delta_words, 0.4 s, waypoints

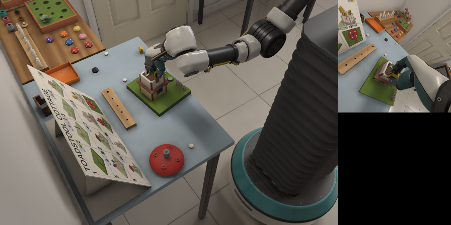R -56 748 725, 1 100 0, -66 1 75, 8, tips 15 35 124, 23 58 126, 6 58 125, -10 42 56, -22 42 51. Base. Camera 1684, -2 80 60, 100 2 0

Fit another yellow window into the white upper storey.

R left 1 down 3 away 1 tipaway 0 close 8t503523491i498488495m499488494r500500500l501499501 B500500500
